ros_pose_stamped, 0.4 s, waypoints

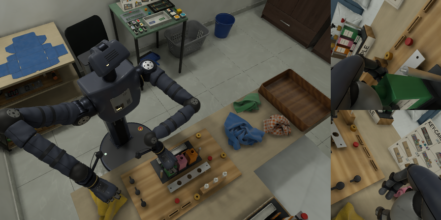R 470 -311 1033, 0 0 -100, 93 37 0, 20, tips 14 29 124, 23 65 125, 6 64 125, -10 40 66, -21 39 60. L 531 -1 930, 10 33 -94, -98 18 -4, 44, tips 15 -15 124, 23 -74 125, 6 -74 125, -10 -43 56, -22 -42 51. Base. Camera 787 -288 2056, -41 37 -83, 66 75 1
right_pose: {position: {x: 0.4704, y: -0.3110, z: 1.0331}, orientation: {x: -0.559, y: -0.829, z: -0.002, w: 0.000}}
right_gripper: {position: 0.0198}
right_thumb: {thumb_x: 0.0145, thumb_y: 0.0293, thumb_z: 0.1241}
right_index: {index_x: 0.0234, index_y: 0.0646, index_z: 0.1254}
right_middle: {middle_x: 0.0058, middle_y: 0.0638, middle_z: 0.1249}
right_ring: {ring_x: -0.0098, ring_y: 0.0405, ring_z: 0.0660}
right_little: {little_x: -0.0214, little_y: 0.0388, little_z: 0.0598}
left_pose: {position: {x: 0.5305, y: -0.0010, z: 0.9299}, orientation: {x: -0.632, y: 0.755, z: 0.097, w: 0.147}}
left_gripper: {position: 0.0435}
left_thumb: {thumb_x: 0.0155, thumb_y: -0.0153, thumb_z: 0.1244}
left_index: {index_x: 0.0232, index_y: -0.0740, index_z: 0.1255}
left_middle: {middle_x: 0.0058, middle_y: -0.0738, middle_z: 0.1254}
left_ring: {ring_x: -0.0100, ring_y: -0.0428, ring_z: 0.0560}
left_little: {little_x: -0.0218, little_y: -0.0418, little_z: 0.0509}
base: {forward: 0.0000, left: 0.0000, turn_left: 0.000}

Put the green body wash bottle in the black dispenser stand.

right_pose: {position: {x: 0.4702, y: -0.3106, z: 1.0333}, orientation: {x: -0.559, y: -0.829, z: -0.002, w: 0.000}}
left_pose: {position: {x: 0.5333, y: -0.0050, z: 0.9233}, orientation: {x: -0.629, y: 0.755, z: 0.114, w: 0.148}}
left_gripper: {position: 0.0289}
left_thumb: {thumb_x: 0.0164, thumb_y: -0.0264, thumb_z: 0.1234}
left_index: {index_x: 0.0232, index_y: -0.0690, index_z: 0.1245}
left_middle: {middle_x: 0.0058, middle_y: -0.0687, middle_z: 0.1244}
left_ring: {ring_x: -0.0101, ring_y: -0.0431, ring_z: 0.0559}
left_little: {little_x: -0.0214, little_y: -0.0418, little_z: 0.0508}
